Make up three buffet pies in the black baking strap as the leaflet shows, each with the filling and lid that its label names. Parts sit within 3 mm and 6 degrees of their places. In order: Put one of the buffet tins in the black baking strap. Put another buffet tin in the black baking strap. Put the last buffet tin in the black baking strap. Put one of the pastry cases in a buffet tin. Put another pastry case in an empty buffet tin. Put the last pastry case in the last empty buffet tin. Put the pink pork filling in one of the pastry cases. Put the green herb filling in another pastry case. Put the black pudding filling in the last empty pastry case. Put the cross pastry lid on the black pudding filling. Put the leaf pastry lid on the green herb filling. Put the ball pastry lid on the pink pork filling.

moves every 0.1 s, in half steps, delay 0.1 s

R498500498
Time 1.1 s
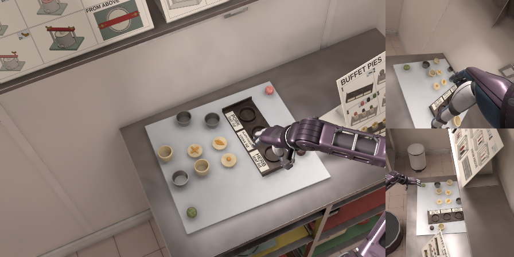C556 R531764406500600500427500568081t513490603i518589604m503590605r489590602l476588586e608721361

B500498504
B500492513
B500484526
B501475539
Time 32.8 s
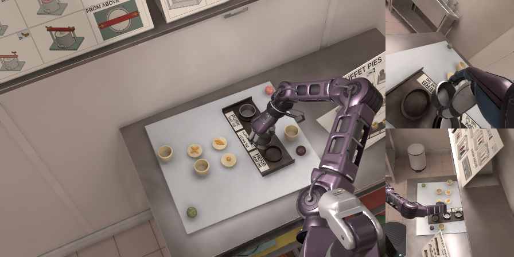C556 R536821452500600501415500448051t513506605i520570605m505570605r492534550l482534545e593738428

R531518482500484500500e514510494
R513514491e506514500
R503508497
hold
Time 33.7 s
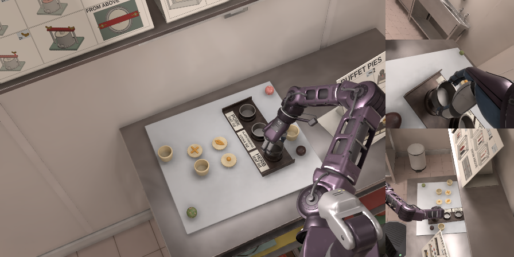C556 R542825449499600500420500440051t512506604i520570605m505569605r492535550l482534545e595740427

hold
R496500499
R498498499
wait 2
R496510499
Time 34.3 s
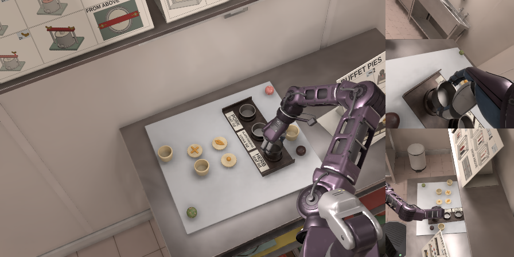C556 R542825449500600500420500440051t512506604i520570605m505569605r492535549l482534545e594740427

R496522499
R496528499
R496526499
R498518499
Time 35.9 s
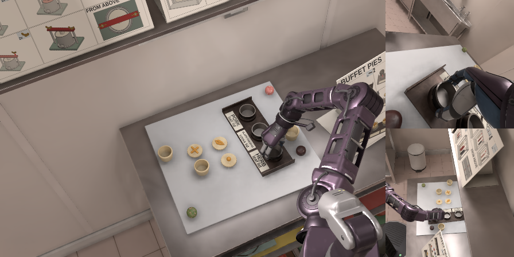C556 R541832449499600500420500440066t512499604i520578605m506577605r492535550l482534546e592743429

R501460502501510498500l500500501
R506452506500522500500t500501500r500500502l500500501
R512456510500532500500l500500501
R515464513500538500500r500500502l500500501
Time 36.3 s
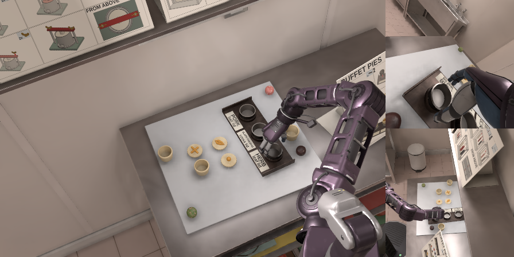C556 R542824450500600500414500449070t512498604i520581605m506580606r492535552l482534547e596737425

R514474515500540500500l500500501
R514484515500542500500r500500502l500500501e525488478
R512488514500542500500l500500501
R512490514499542502500r500499502l501499502
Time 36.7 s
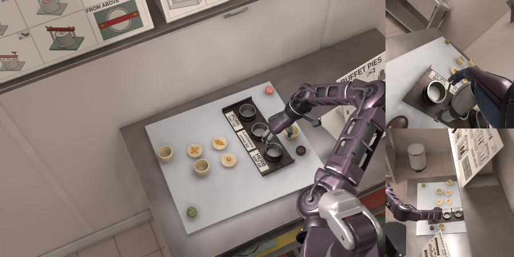C556 R546819453500600500403500476070t512498604i520581605m506580606r492535554l482534548e600734421

R515492513500540500500
R515496513500540500500
R512498514500540500500
R512498514500542500500
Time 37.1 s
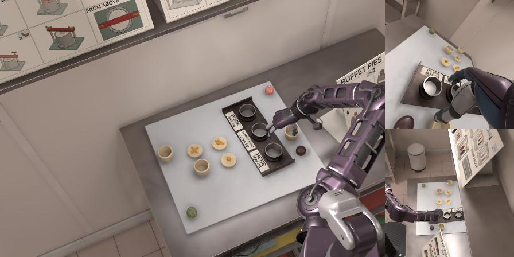C556 R549818457500600500400500505070t512498604i520581605m506580606r492534556l482533550e603730418

R514498515502542499500
R513500512502540499500
R513500512500540500500
R514502515500540500500
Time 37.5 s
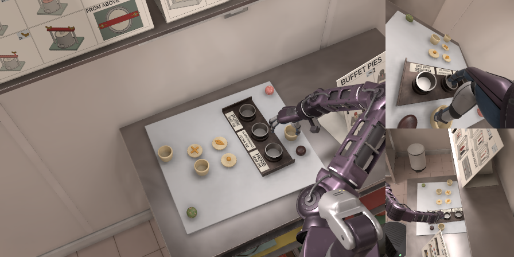C556 R552818460500600500406500534070t512498604i520581605m506580606r492534556l482533550e603727416

R514502515500540500500
R512504514500542500500
R512504514500540500500
R512508514501540498500
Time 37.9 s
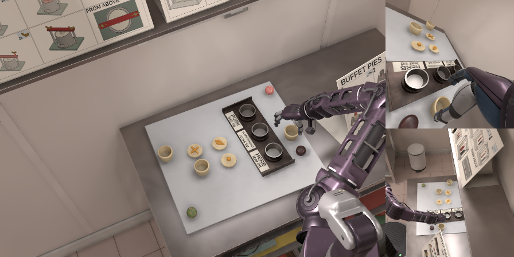C556 R556819463500600499420500560070t512498604i520581605m506580606r492534556l482533550e602725416

R512510514502540499500
R512514510502536501500
R510516507500530500500
R506518506500520500500
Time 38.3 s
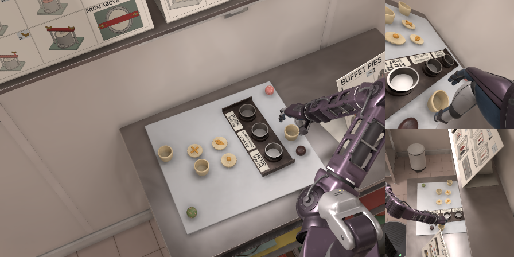C556 R559822466500600500441500581070t512498604i520581605m506580606r492534556l482533550e600725417

R501518504501512498500
R499512502
hold
R499500498
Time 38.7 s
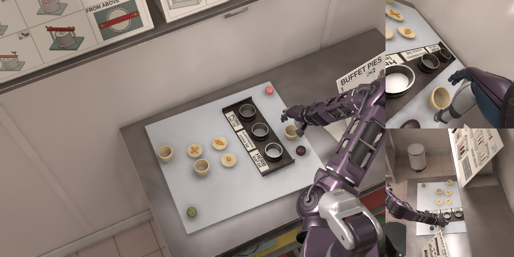C556 R560825467500600500445500584070t512498604i520581605m506580606r492534556l482533550e600727419

hold
hold
hold
R494512498t500501500i500498500m500499500
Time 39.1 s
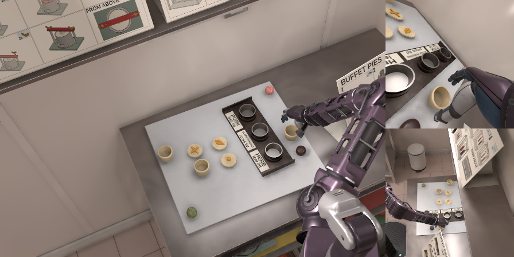C556 R560825467500600500445500584070t512498604i520581605m506580606r492534556l482533550e600727419

R494524500
R496526501
R498520499
R499512498
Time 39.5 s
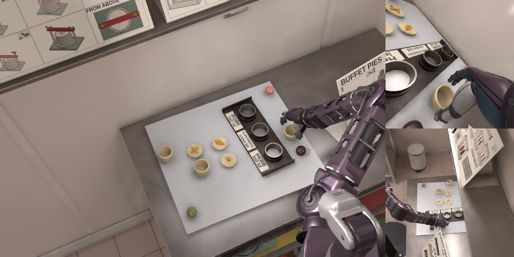C556 R559830468500600500445500584067t512499604i520579605m505580606r492534556l482533550e600732420

hold
hold
hold
Rt500513500i500488500m500489500
R499500498
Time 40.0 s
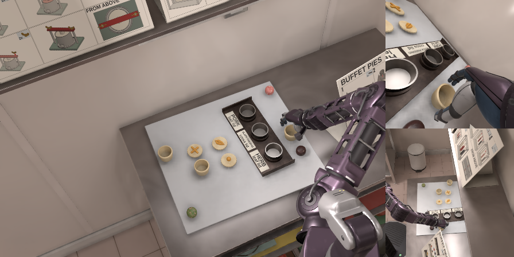C556 R559830467500600500445500584063t512502604i520576605m505577606r492534556l482533550e601732420

Rt500513500i500489500m500488500
Ri500492500m500488499
Rt501502500i500499500m500499499
R496496499t501504500i499499500r500500498l500500499
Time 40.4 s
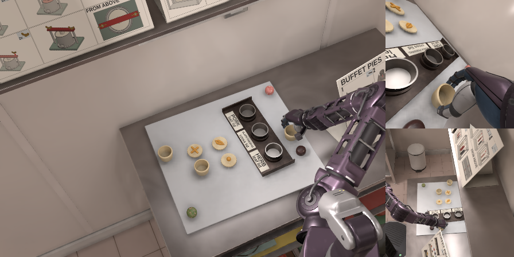C556 R559830467500600500445500584047t512508604i520568606m506568605r492534556l482533550e601732420

R497480497500502500500l500500498
R494460494500504500500t500506500i500498500m500498500r500500497
R483440480500514500500l500500498
R468430467500526500500e461424484
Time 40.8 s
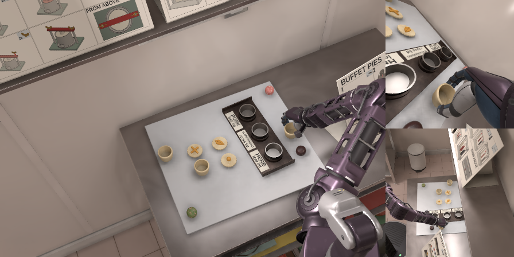C556 R558823466500600500449500586046t513510605i520568606m505569605r492534553l482533548e599725418

R457446456500534500500i500497500r500501498l500501499e452436492
R452470452500538500500e455462503
R452490450500540500500e462488516
R456500453500540500500e466504523
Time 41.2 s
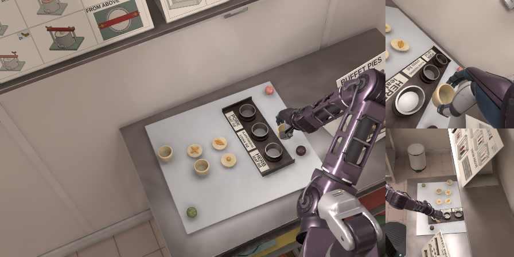C556 R549816457500600500473500596045t513511605i520568606m506568605r492535551l482534547e590716418

R463506457500534500500e470514524
R467508463500528500500
R477510474500520500500
R484510483500512500500
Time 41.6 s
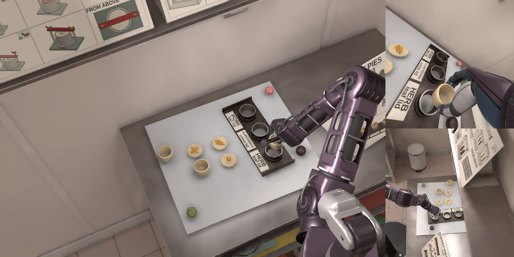C556 R542817449500600500495500600044t513511605i520568606m506568605r492535551l482534547e585719423

R492508491
R497502495500502500500
hold
hold
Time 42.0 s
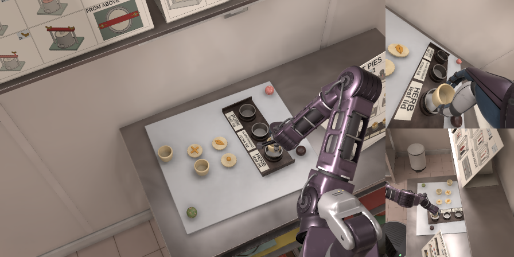C556 R542818449500600500497500600044t513511605i520567606m506568605r492535551l482534547e584721424

hold
R496516499
R497532497
R497540497
R498536499t500505500i499497500m500498500
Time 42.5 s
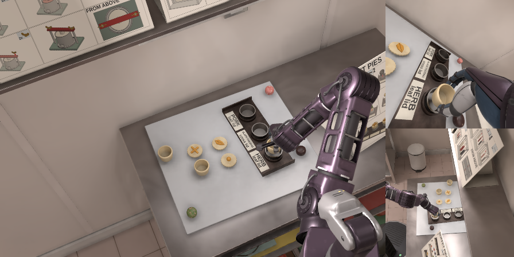C556 R542822448500600500496500600044t513511605i520567606m506568605r492535551l482534547e583725427

R499528498
R499520498
hold
R499502498
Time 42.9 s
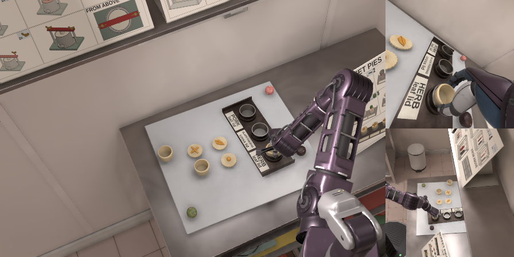C556 R542828449500600500496500600043t512512605i520567606m506568606r492535551l482534547e581729429

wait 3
R498500499t500502500i500499500m500499500
R498502499t500499500i500501500m500501500
Rt500498500i500502500m500502500
Rt500496500i500504500m500505500
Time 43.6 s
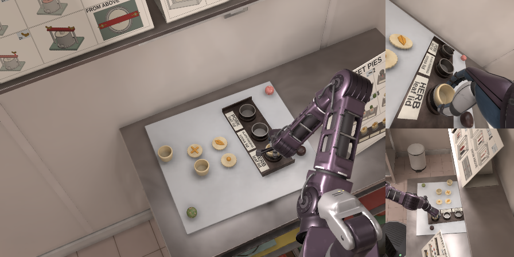C556 R541828449500600500497500600045t512511605i520568606m506568605r492535551l482534547e581729430

Rt500489500i500510500m500511500r500500501l500500501
R499498498t500489500i500510500m500513500r500500502
R497492497t500493499m500508499l500499502
R490484497500498500500m500502499r500500502l500499502
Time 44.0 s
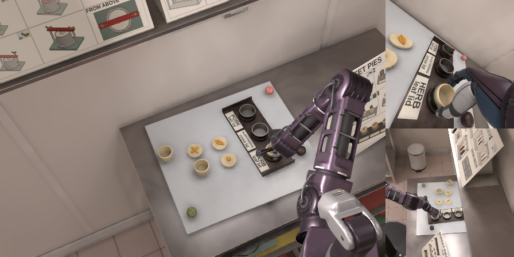C556 R541828449500600500497500600065t512501605i520578606m506580606r492535552l482534547e581729429

R463474491500490500500m500499500
R434470484500480500500l500500502
R406476478500472500500r500499501
R388484476500468500500
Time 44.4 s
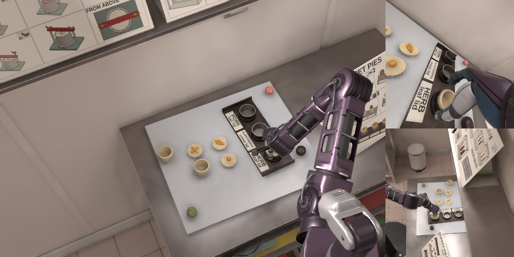C556 R530823446500600500484500599067t512500604i520579606m506580605r492535554l482533550e579729430

R380492476500466500500
R380498474500466500500r500500501
R382500475499466502500
R384500475501466502500
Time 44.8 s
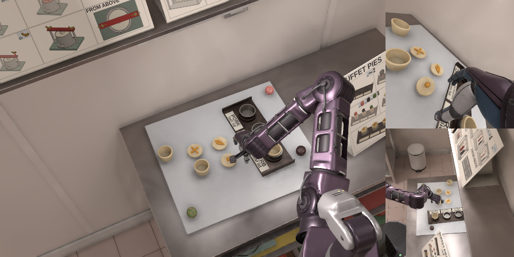C556 R505822441501600499461501592067t512500604i520579606m506579605r492534555l482533550e570742436

R390502477501468502500
R396504477501470502500
R416508481500474500500
R436512485500480500500
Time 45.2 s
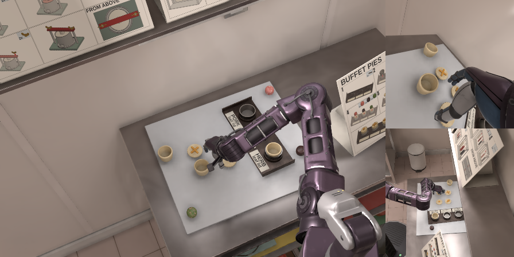C556 R486822438501600500444500583067t512500604i520579606m506579605r492534555l482533550e560758439

R463510491
R483508495501496502500
hold
hold
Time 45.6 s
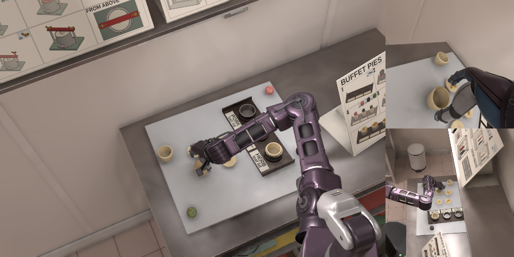C556 R479825436500600500438500579067t512500604i520579606m506579605r492534555l482533550e557763439

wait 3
R501500498
R502500499
hold
hold
